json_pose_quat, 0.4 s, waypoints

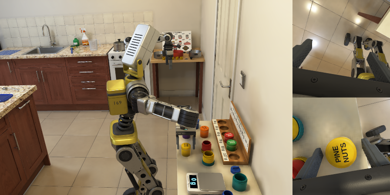R 290 -255 51, -8 -34 -94, -97 22 0, 78. L 333 362 351, 0 0 -100, 0 -100 0, 110. Base. Camera -52 -1447 920, 10 91 -41, 99 -14 -6
{"right": {"position": [0.290, -0.255, 0.051], "rotation": [0.138, 0.613, -0.770, 0.110], "gripper": 0.078}, "left": {"position": [0.333, 0.362, 0.351], "rotation": [0.000, 1.000, 0.000, 0.000], "gripper": 0.110}, "base": [0.000, 0.000, 0.000]}

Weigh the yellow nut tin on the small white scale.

{"right": {"position": [0.290, -0.254, 0.051], "rotation": [0.137, 0.614, -0.770, 0.106], "gripper": 0.042}}
